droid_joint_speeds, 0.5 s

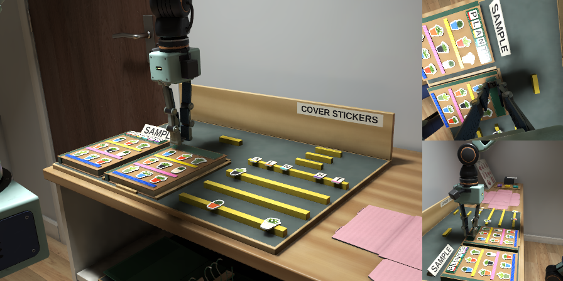R joints -18 44 6 88 -5 48 -71, 547 207 65, 0 0 -100, 99 10 0, 21. Torso joints 346. Camera -84 -603 400, 63 71 -33, 73 -68 -6

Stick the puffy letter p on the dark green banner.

[0.00, 0.03, 0.00, 0.00, 0.00, -0.02, 0.01, 0.87, 0.000]
